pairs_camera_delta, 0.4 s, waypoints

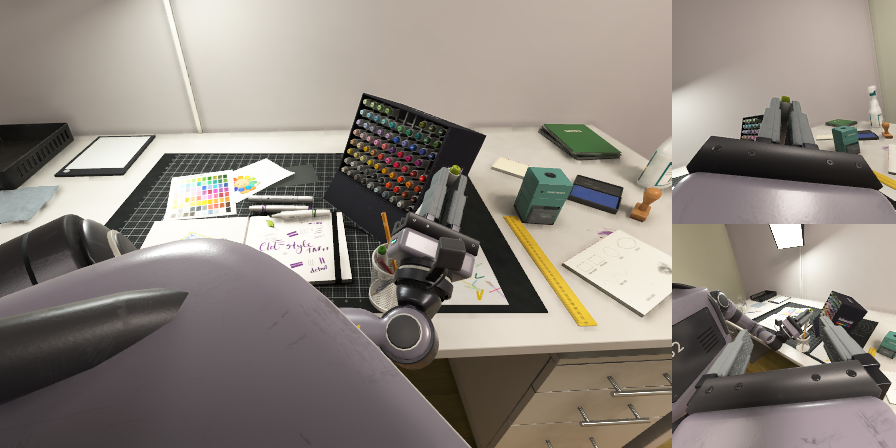R 335 33 114, -71 -38 59, 70 -51 51, 94. L 150 -54 461, 33 -88 35, 92 38 9, 15. Camera 503, 0 -78 -62

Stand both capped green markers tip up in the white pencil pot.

R: position x=+0 y=+0 z=+0 | L: position x=-16 y=+16 z=-2 rotation rx=-4.5 ry=-7.4 rz=-21.0 grip=-15
